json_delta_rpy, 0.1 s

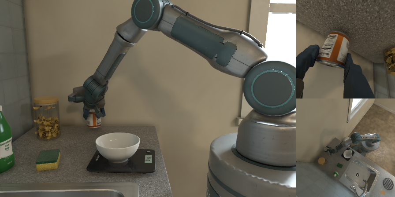R 606 -564 77, 31 -68 -67, 91 41 0, 70. Camera 366 521 376, -5 -98 -19, -100 5 1

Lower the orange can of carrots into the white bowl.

{"arm": {"position": {"x": -6.6, "y": 17.4, "z": 9.9}, "rotation": {"roll": 0.0, "pitch": 0.0, "yaw": -0.5}, "grip": 0.67}}
